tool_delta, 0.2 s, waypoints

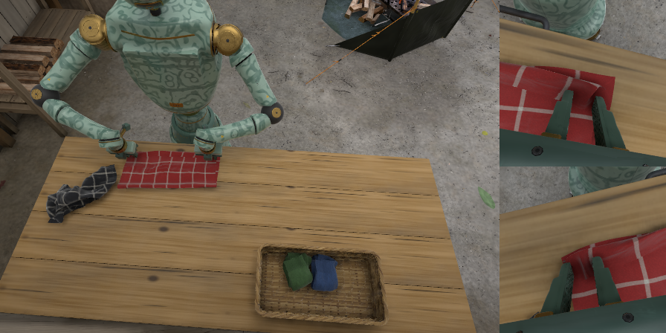R -519 1104 655, 1 97 24, 100 0 -5, 25. L -159 1101 645, 0 98 19, 100 1 -6, 25. Base. Camera 1900, 1 88 48, 100 -1 0

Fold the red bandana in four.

R499500500500500500495 L500499501499500500495 B500500500
